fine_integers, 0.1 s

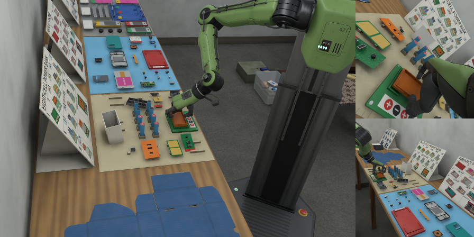R 218 -477 28, -19 -17 -97, 59 -81 3, 28, tips 17 18 107, 17 77 108, 7 45 63, -10 43 56. Base. Camera 1406 -114 922, -77 -24 -59, -36 93 10
21787,-47662,2818,28696,9258,-3565,2778,1654,1799,10729,1655,7700,10814,652,4454,6327,-977,4258,5642,0,0,0

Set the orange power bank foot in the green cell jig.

21633,-47641,2275,29109,9410,-2741,1274,1653,2742,10419,1803,6559,10472,654,4459,6322,-975,4261,5633,0,0,-2
